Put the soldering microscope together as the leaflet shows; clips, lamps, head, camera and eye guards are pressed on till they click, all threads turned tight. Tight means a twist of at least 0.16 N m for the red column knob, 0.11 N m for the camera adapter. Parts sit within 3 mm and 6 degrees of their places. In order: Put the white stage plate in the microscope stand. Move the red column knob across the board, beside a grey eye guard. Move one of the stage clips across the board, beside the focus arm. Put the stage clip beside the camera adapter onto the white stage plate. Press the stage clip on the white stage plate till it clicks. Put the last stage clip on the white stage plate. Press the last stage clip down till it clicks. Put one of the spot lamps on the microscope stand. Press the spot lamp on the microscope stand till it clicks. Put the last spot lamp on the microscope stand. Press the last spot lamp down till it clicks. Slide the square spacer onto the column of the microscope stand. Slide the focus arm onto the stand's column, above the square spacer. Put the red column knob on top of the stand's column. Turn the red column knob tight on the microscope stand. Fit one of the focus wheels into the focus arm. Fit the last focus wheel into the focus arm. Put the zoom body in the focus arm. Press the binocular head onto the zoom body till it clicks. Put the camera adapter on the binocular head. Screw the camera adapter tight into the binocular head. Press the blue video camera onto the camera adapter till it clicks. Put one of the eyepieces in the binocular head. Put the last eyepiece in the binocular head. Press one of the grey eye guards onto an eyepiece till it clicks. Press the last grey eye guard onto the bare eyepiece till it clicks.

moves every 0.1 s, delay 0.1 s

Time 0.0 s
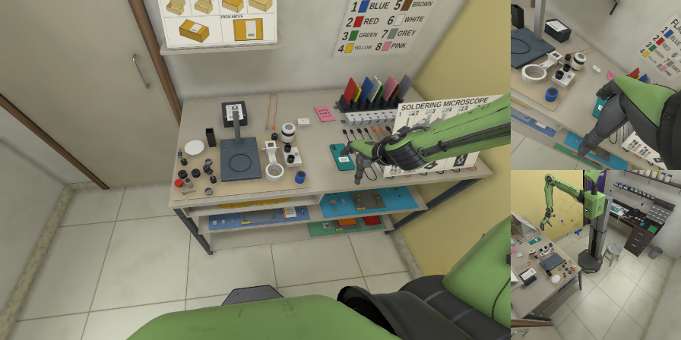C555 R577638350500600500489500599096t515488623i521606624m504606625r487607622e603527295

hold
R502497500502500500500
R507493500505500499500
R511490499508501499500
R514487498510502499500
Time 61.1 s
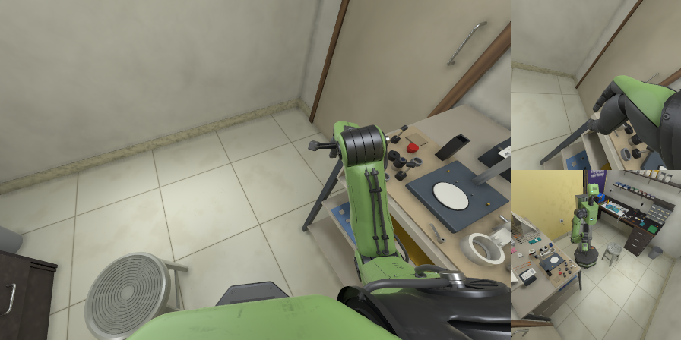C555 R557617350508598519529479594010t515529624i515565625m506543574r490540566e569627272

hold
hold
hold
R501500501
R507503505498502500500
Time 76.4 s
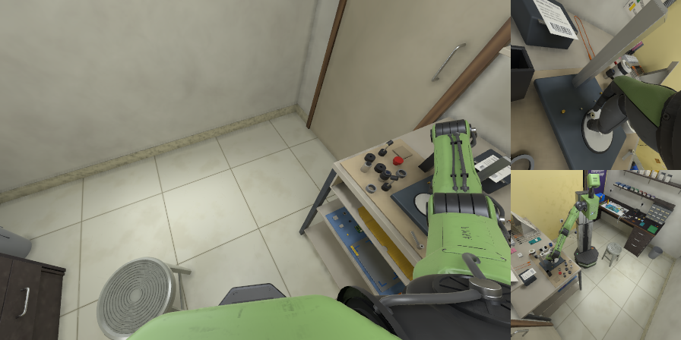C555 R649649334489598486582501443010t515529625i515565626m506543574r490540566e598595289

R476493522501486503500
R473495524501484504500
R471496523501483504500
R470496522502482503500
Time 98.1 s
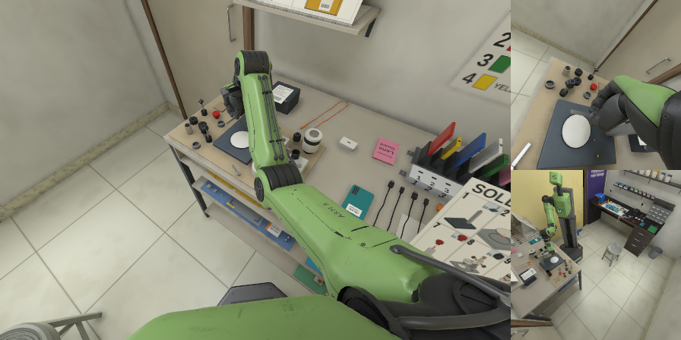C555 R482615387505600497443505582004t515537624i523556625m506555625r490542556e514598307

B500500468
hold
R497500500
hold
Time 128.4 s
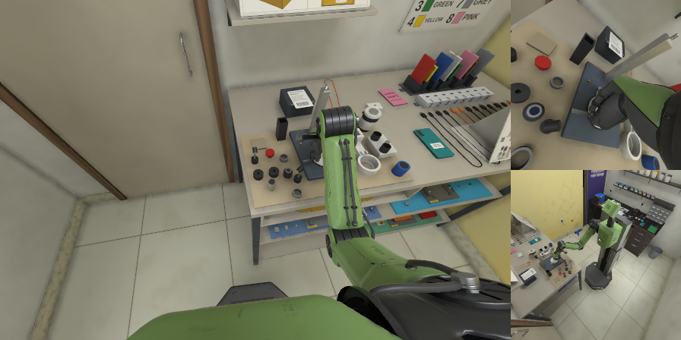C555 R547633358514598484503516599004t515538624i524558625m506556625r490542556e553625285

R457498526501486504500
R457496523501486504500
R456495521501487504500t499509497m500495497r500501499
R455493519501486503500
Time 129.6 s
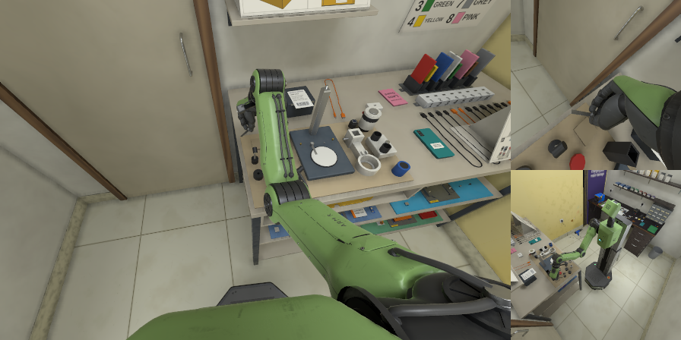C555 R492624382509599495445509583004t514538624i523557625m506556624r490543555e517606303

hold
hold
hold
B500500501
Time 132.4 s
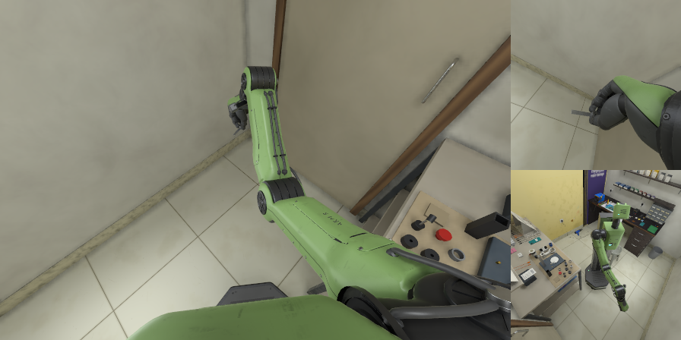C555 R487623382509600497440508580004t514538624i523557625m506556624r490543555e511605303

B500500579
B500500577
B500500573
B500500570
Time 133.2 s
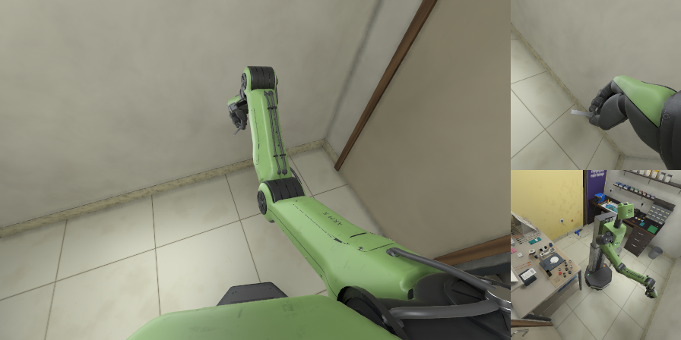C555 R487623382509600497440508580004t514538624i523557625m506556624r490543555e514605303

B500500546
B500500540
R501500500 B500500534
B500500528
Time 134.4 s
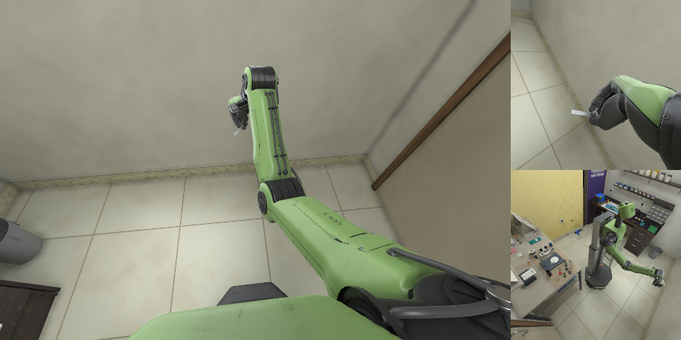C555 R488623382509600497440508580004t514538624i523557625m506556624r490543555e514605301

B473500500
B467500500
B462500499
B457500499
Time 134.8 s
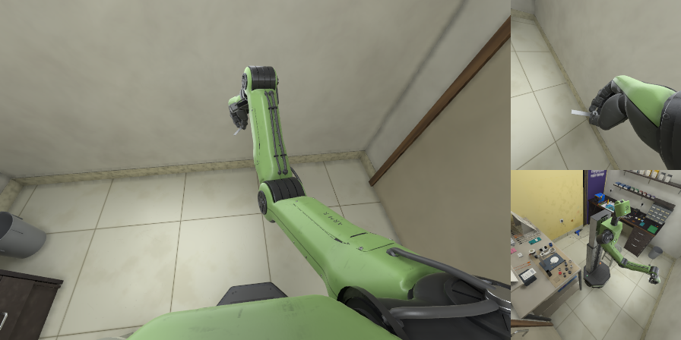C555 R488623382509600497440508580004t514538624i523557625m506556624r490543555e515605300

B452500499
B448500500
B444500500
B440500500
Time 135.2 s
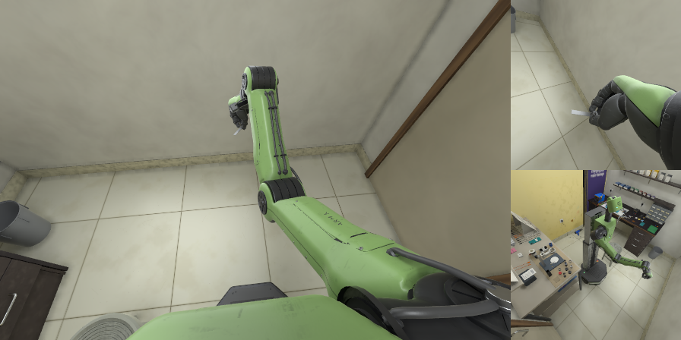C555 R488623382509600497440508580004t514538624i523557625m506556624r490543555e514605303

B436500499
B433500499
B431500499
Rt501508497i499494498m500496498 B430500499
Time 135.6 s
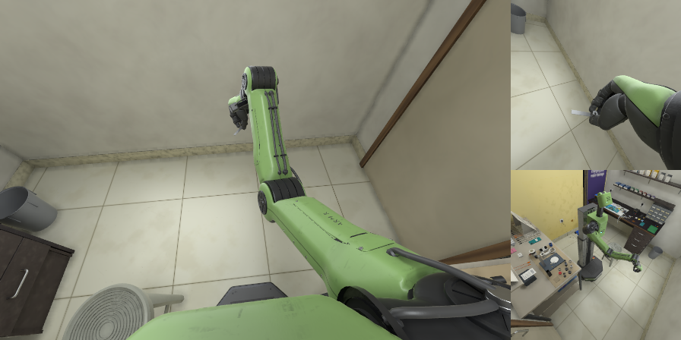C555 R488623382509600497440508580004t514538624i523557625m506556624r490543555e515605299

B428500499
B427500500
B426500500
B426500499
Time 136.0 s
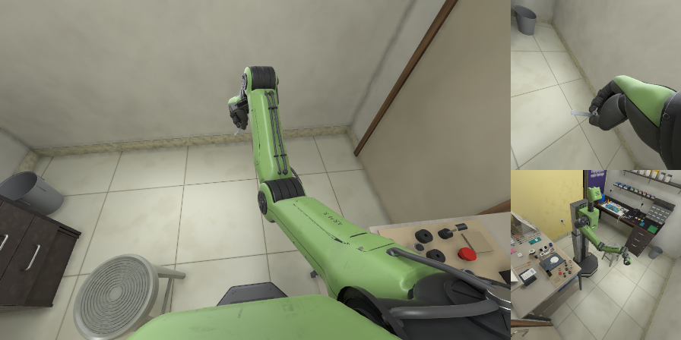C555 R488623382509600497440508580004t515538624i524557625m506556624r490543555e514605303

B426500499
B427500499
B429500500
B431500500
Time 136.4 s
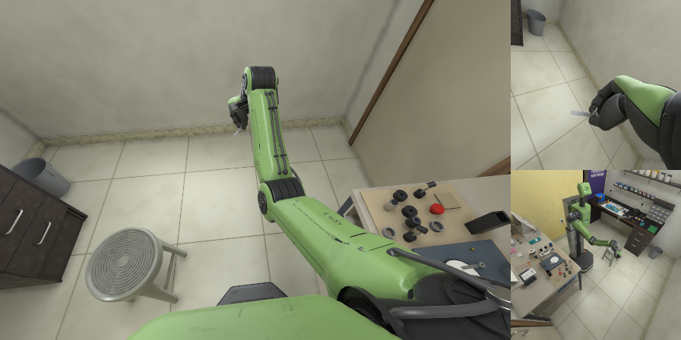C555 R488623382509600497440508580004t515538624i524557625m506556624r490543555e514605303

B432500500
B435500499
B439500499
B442500499
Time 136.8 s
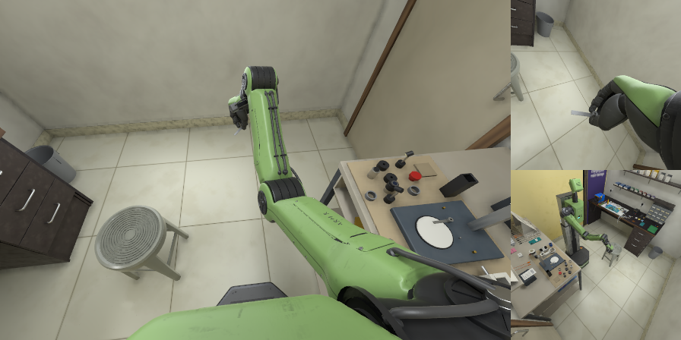C555 R488623383509600497440507580004t515538624i524557625m506556624r490543555e514605303

B446500500
B450500500
B455500500
B459500499
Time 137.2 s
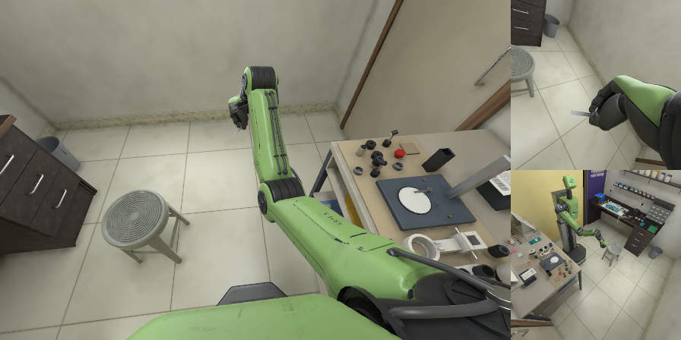C555 R488623383509600497440507580004t515538624i524557625m506556624r490543555e514605301

B464500499
B470500500
B476500500
B481500500
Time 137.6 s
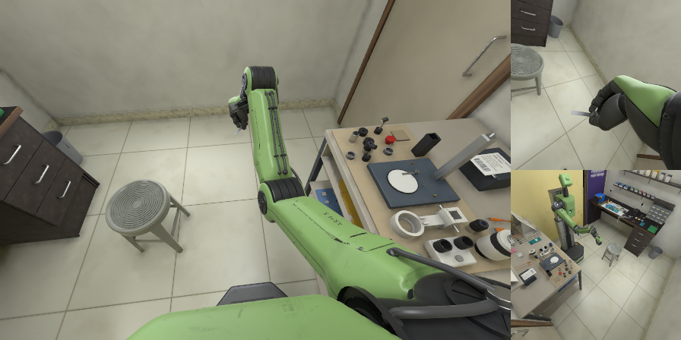C554 R488622383509600498440507580004t515538624i524557625m506556624r490543555e514605302

B487500500
B493500500
B498500498
B500500492
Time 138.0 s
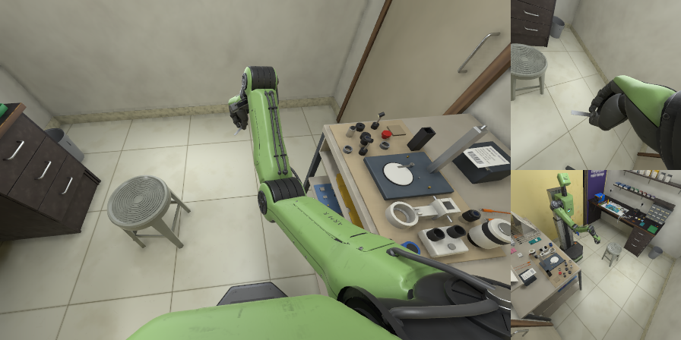C554 R488623383509600498440507580004t515538624i524557625m506556624r490543555e514605304

B500500482
B500500471
B500500461
R501500499 B500500453
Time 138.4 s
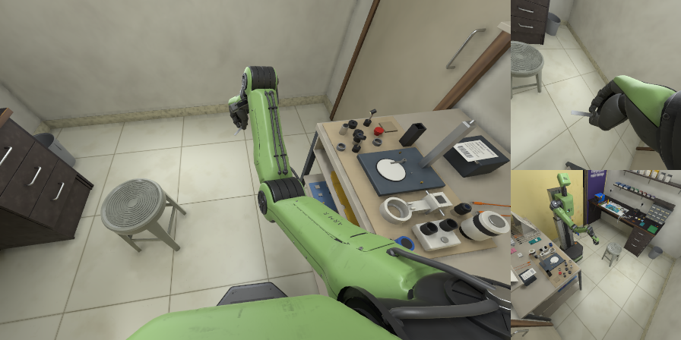C555 R488623382509600497440508580004t515538624i524557625m506556624r490543555e514605303

R501500500500501500500 B500500445
R501500500 B500500438
B500500431
B500500427
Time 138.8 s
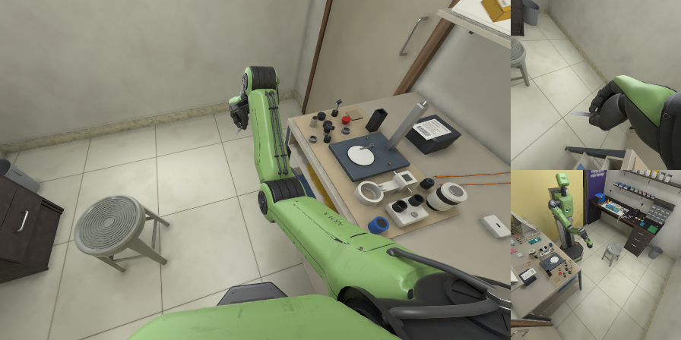C555 R488623382509600497441508580004t515538624i524557625m506556624r490543555e517605303

B500500423
R500500500 B500500421
R501500500 B500500419
B500500420
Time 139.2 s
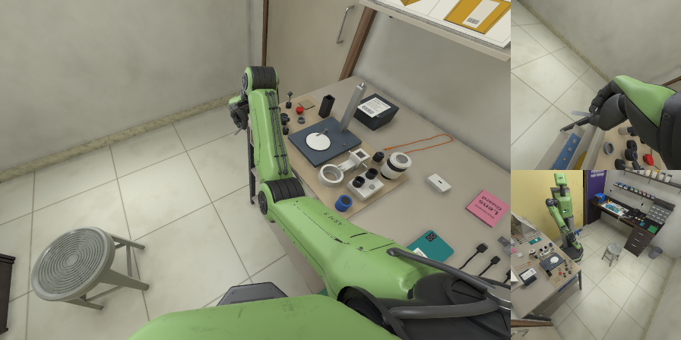C555 R488623382509600497441508580004t515538624i524557625m506556624r490543555e514605303

B500500422
B500500424
B500500428
B500500434
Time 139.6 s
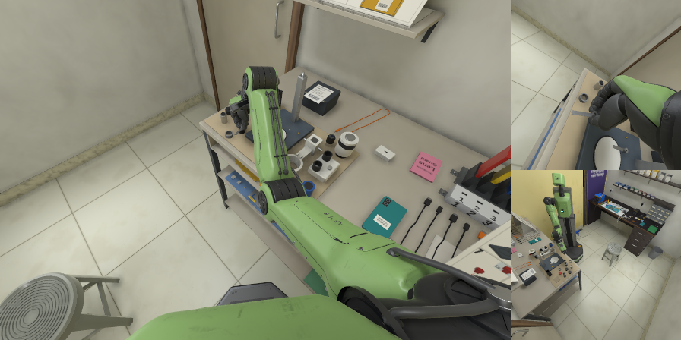C555 R488623382509600497441508580004t515538624i524557625m506556624r490543555e517605303

B500500441
R499500500 B500500448
B500500457
B500500466
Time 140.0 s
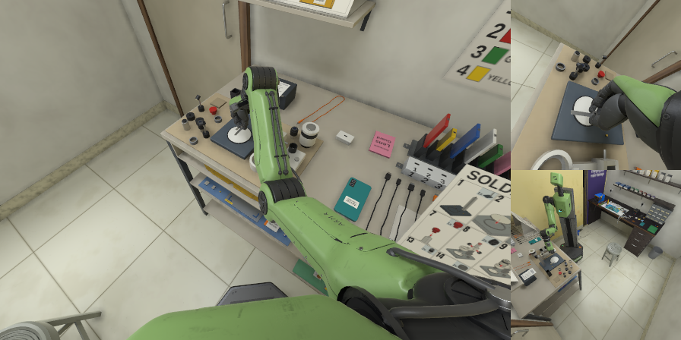C555 R488623382509600497441507580004t515538624i524557625m506556624r490543555e514605303

R499500500 B500500475
B500500485
R499500500
hold
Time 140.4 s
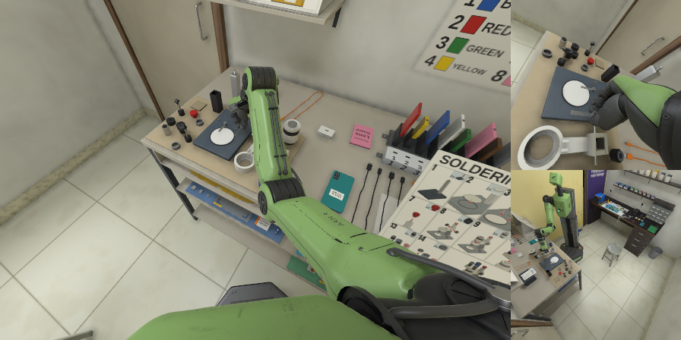C555 R488623382509600497441507580004t515538624i524557625m506556624r490543555e514605303

hold
R500499500
R500499500
R500500500500500500500
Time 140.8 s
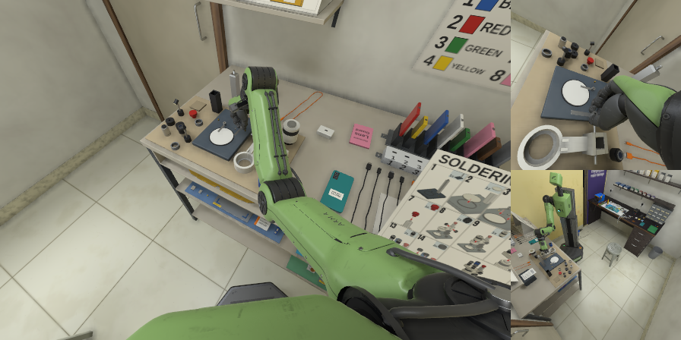C555 R488623382509600497441507580004t515538624i524557625m506556624r490543555e514605303

hold
hold
R497503506501500500500
R494506513503501501500
R491510519504501501500
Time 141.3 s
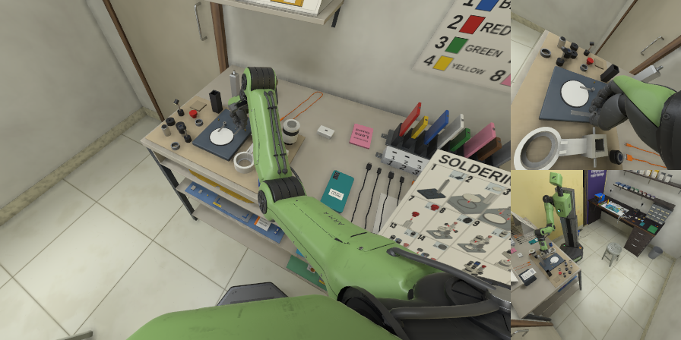C555 R487624384508600498441507580004t515538624i524557625m506556624r490543555e514605303

R490513523505502502500
R489516525506502502500
R489519525506502502500
R491520520506502502500
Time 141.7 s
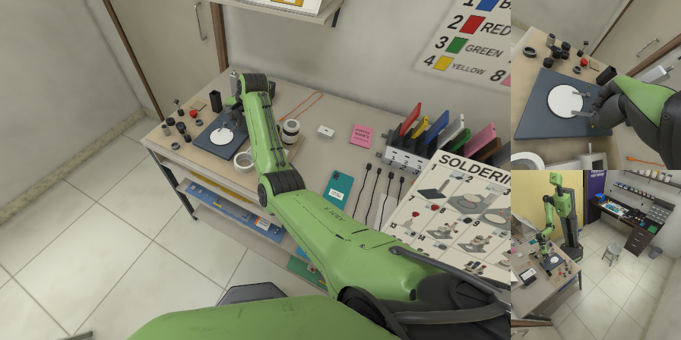C555 R482630394506600505443499582004t515538624i524557625m506556624r490543555e514601306

R494520514
R496517508503501501500
R498512504
R499507501
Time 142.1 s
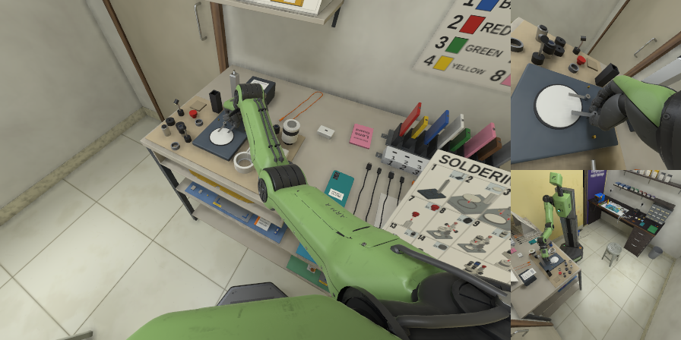C555 R479638400504599510445494583004t515538624i524557625m506556624r490543555e514599307

R500502500501500500500
R500500500
hold
hold
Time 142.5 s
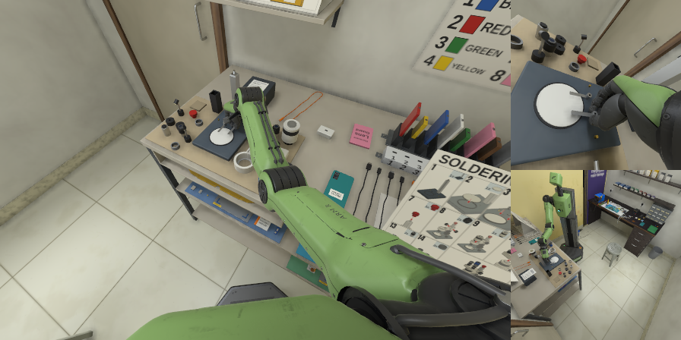C555 R479639400504599511445493583004t515538624i524557625m506556624r490543555e514600307

R499500500
R499501500499499499500
hold
R500501500
R500503499
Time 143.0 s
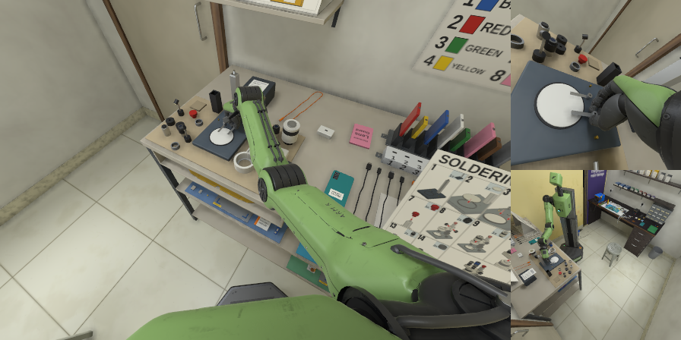C555 R479639400505599510444494583004t515538624i524557625m506556624r490543555e514599308

R500504500
R500504500
R500503500
hold
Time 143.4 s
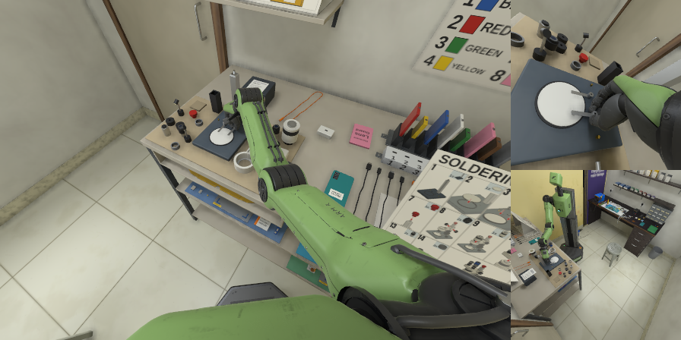C555 R479641400505599510444494583004t515538624i524557625m506556624r490543555e514599308

R500501500
hold
hold
hold
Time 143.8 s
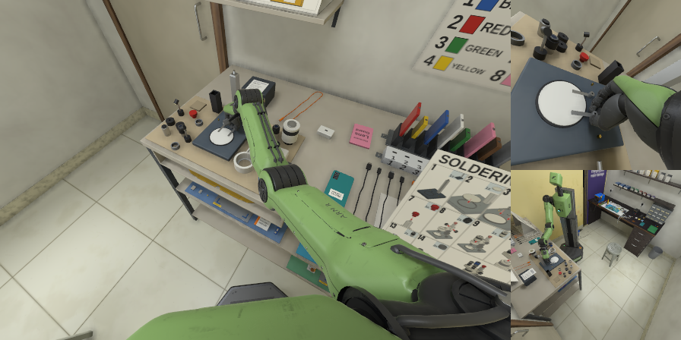C555 R479641400505599510444495583004t515538624i524557625m506556624r490543555e514599308

hold
Rt500504499i499497499m500498500
Rt500501500i500499500m500499500
Rt500498500i500502500m500502500
Rt500498500i500503500m500503500
Rt500498500i500503500
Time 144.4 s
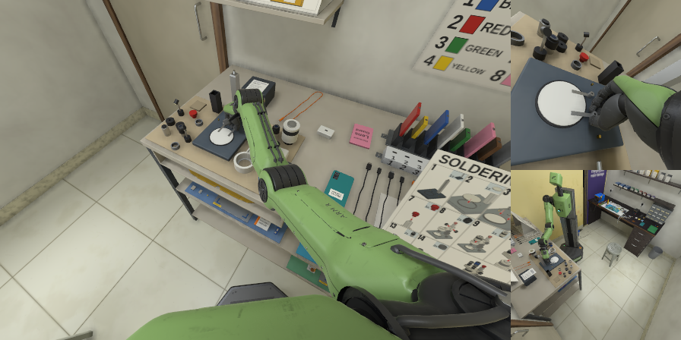C555 R479641400505599510444494583006t514536624i524557625m506557625r490543555e514599308

Rt500498500m500502500
Rt500498500r500499503
Rt501498500i500501500m500502500r500497506
R500499500r500498507
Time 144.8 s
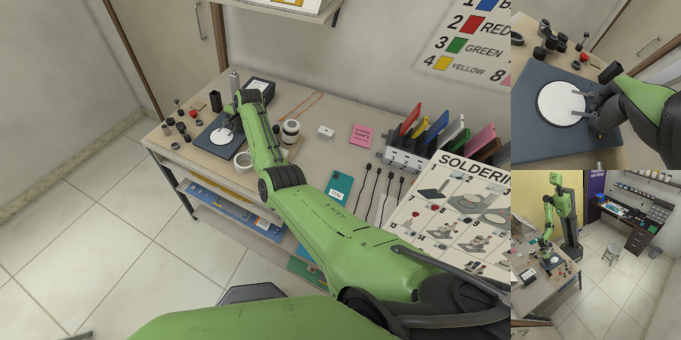C555 R479641400505599510444494583011t514534624i524560625m506560625r490543556e514599308

R500496500t501499500r500498506
R500493500t500499500r500499505
R500491500
R503491498497503501500i500501500r500500502
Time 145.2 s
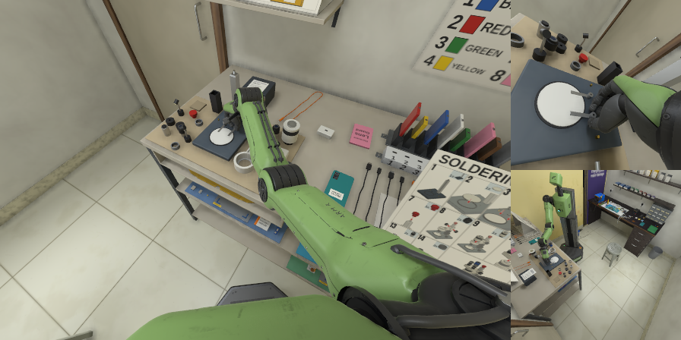C555 R479640400505599510444494583014t515532624i524561625m506561625r490540564e514599308

R510493495492509504500
R511496496492510504500
R506499498
hold
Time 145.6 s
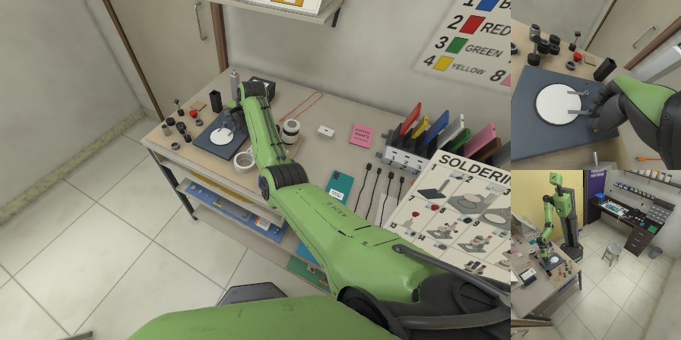C555 R482637399502600502452499588015t515532624i524562625m506561625r490540566e515599309

hold
hold
R500501500
R500504499
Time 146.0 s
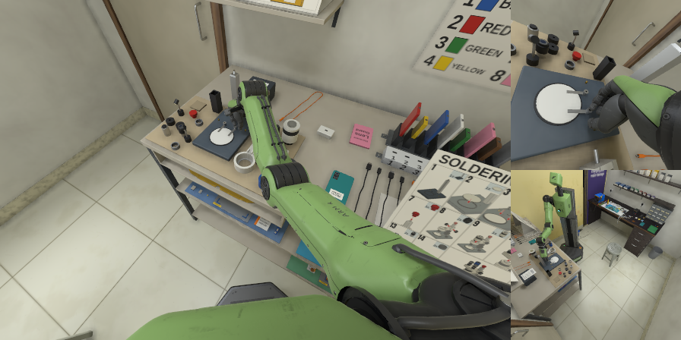C555 R482637398501600501453500588015t515532624i524562625m506561625r490540566e516599309

R500506499
R500507500
R500507500
R500509499i500501501
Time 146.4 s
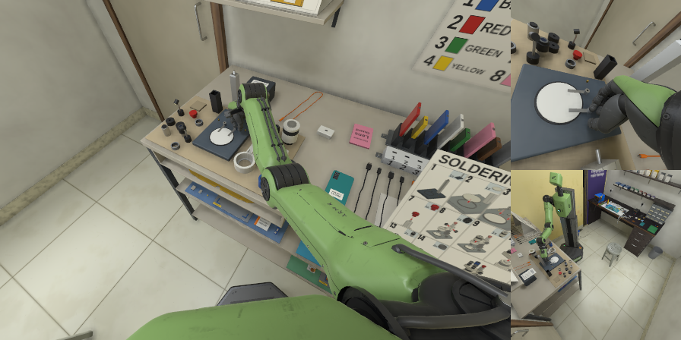C555 R482639399501600502453499588014t515532624i524561624m506561625r490540566e516599309

R501512499
R501514499
R501517499
R502520499497500499500i501504502
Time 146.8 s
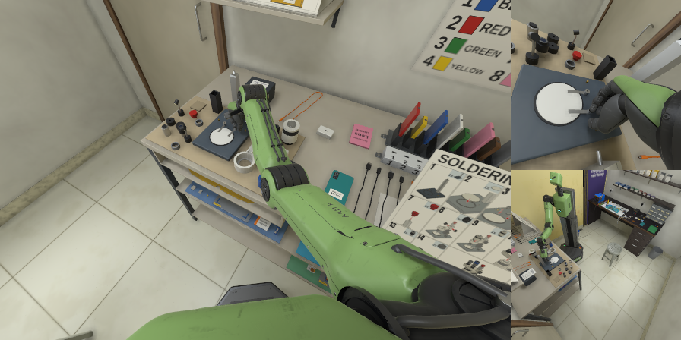C554 R482639400501600503453497588013t515532624i523558624m506561625r490540566e515599309

R502522498
R503524497i501507503
R503525497i502509503
R503524497i502510504
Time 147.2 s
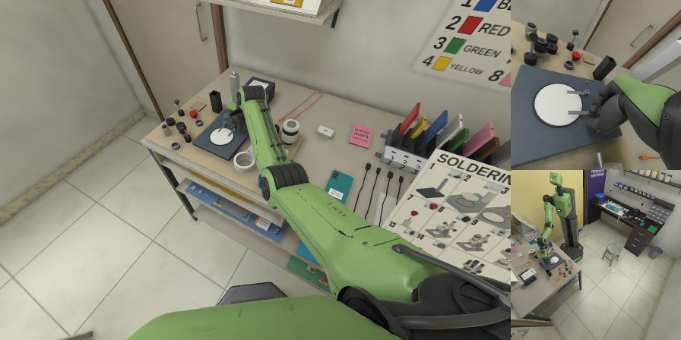C554 R481639401500600504454496589012t515532624i523557623m506561625r490540566e515599310

R504518497i502511504
R503511497i502512504
R503504498i502512503
R502498499i502512503
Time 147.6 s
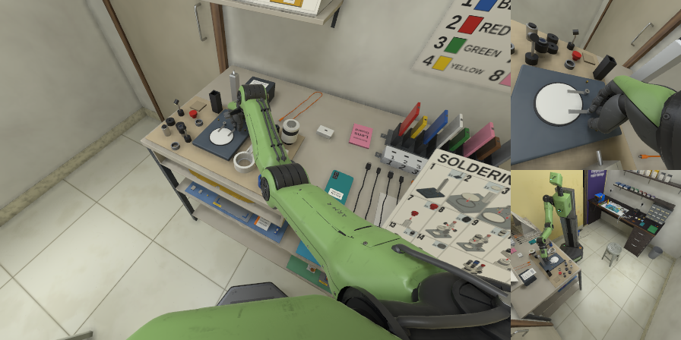C554 R482639399501600502454499589014t515532624i523560625m506561625r490540566e515599309

R501496500
R500495501
R501496500i499495498
Ri499492498
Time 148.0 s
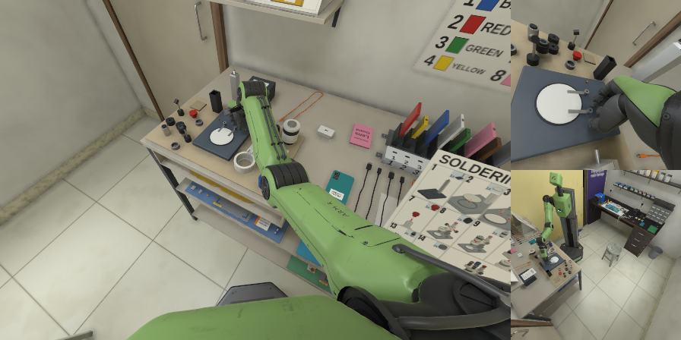C555 R482637398501600500453500588019t515532624i525569627m506561625r490540566e516598309

hold
Ri499496499
hold
hold
R500493498
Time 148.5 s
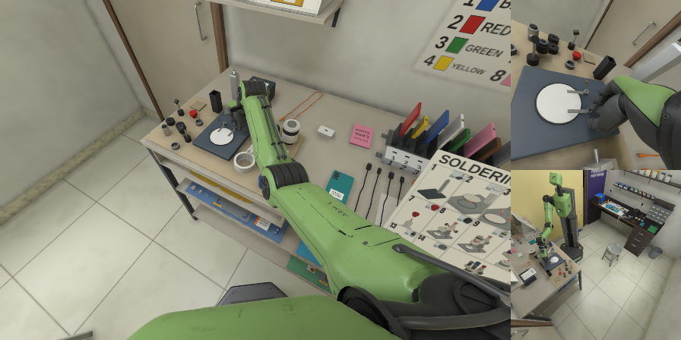C555 R482637398502600500453500588015t515532624i524562625m506561625r490540566e516598309

R500486496500499500500
R499480493499499500500
R500476489498500501500
R501471485498500501500
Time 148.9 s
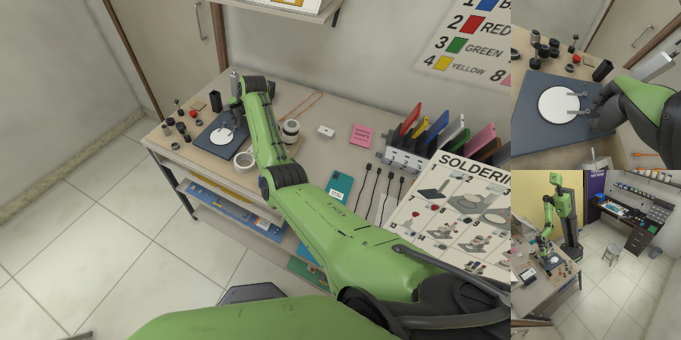C555 R482632397501600500452501588015t515532624i523562625m506561625r490540566e515599308

R502470481497499501500
R502472480497499500500
R502476481497499500500
R502481484498499500500
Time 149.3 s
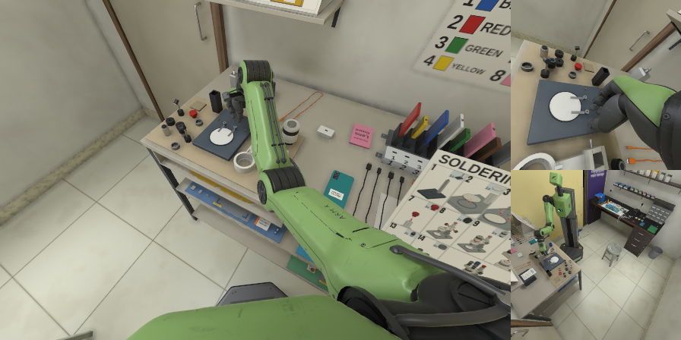C555 R483619389500600497452503588015t515532624i523562625m506561625r490540566e514600307

R502486487
R501493493499500500500
R500498497
hold
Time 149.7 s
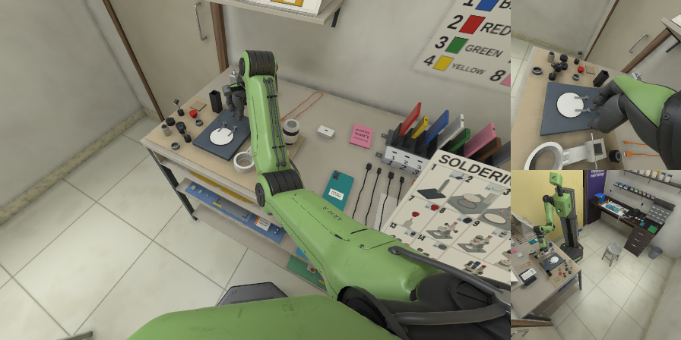C555 R484613384499600495451504587015t515532624i523562625m506561625r490540566e513601306

hold
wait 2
B500500502
B500500509
B500500520
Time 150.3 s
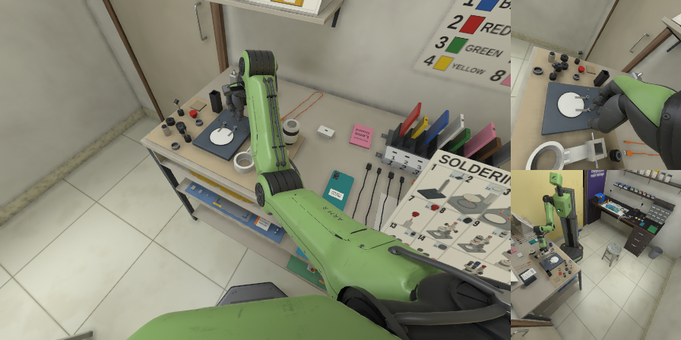C555 R484613383499600495451504587015t515532624i523562625m506561625r490540566e512601306

R499500500 B500500531
B500500540
B500500548
R499500500 B500500556
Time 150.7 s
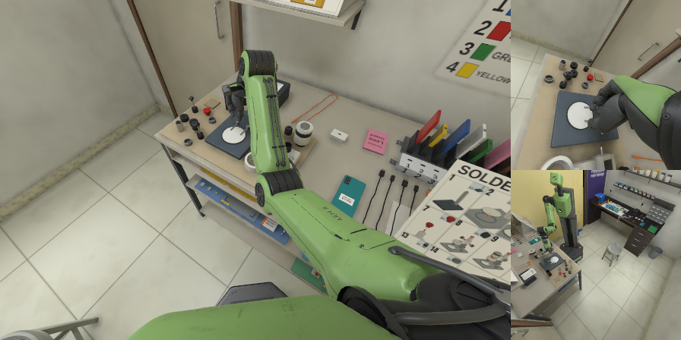C555 R484613383499600494451504587015t515532624i523562625m506561625r490540566e511601306

R499500500500500500500 B500500563
B500500569
R499500500 B500500574
B500500577
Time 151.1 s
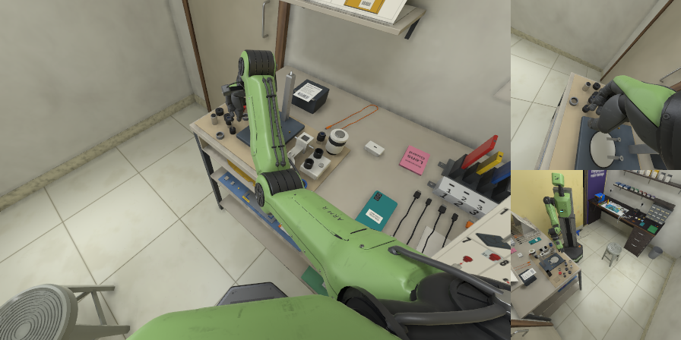C555 R484613383499600494451505587015t515532624i523562625m506561625r490540566e510601306

B500500580
B500500581
B500500580
B500500578
